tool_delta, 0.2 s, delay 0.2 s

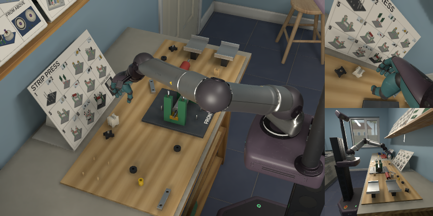R -151 1095 1313, 5 100 5, -77 0 64, 41, tips 15 19 124, 21 75 125, 4 75 125, -12 76 122, -27 78 109. Base. Camera 1237, 0 66 75, 100 0 0

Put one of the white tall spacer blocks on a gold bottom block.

R546527557500508507501t500500500i500500500m500500500r500500500l500500500 B500500500
